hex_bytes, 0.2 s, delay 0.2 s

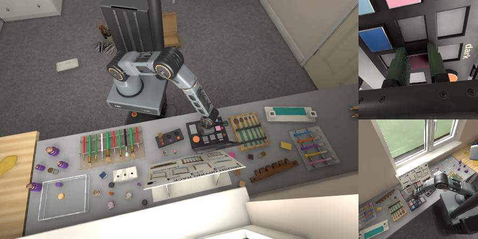R 158 997 406, 0 100 0, 20 0 -98, 29. Base. Camera 1804, 1 90 43, 100 -1 0

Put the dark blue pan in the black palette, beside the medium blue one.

7F58047BC800800800874800800800
